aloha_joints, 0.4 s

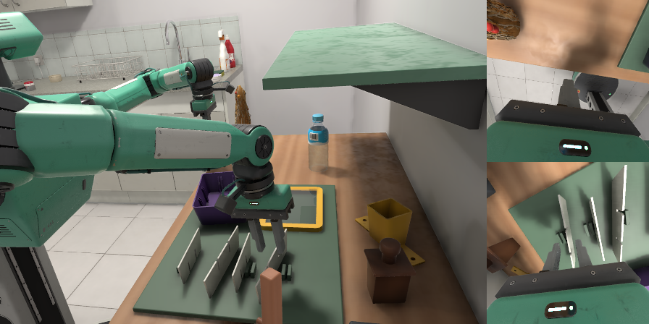R joints 120 26 -126 91 -70 66 -21, 661 -158 86, 13 -3 -99, -95 28 -13, 30. L joints 100 82 -84 126 -80 101 -139, 421 402 125, 1 -1 -100, -7 -100 1, 0. Torso joints 575. Base. Camera 722 -713 514, -16 90 -41, 99 13 -10
[1.744, 1.427, -1.471, 2.191, -1.394, 1.765, -2.429, 0.00, 2.091, 0.461, -2.207, 1.582, -1.215, 1.158, -0.358, 0.28, 0.575, 0.000, 0.000, 0.000]

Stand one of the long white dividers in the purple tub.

[1.745, 1.426, -1.471, 2.191, -1.393, 1.766, -2.427, 0.00, 2.065, 0.456, -2.204, 1.558, -1.197, 1.171, -0.379, 0.28, 0.575, 0.000, 0.000, 0.000]
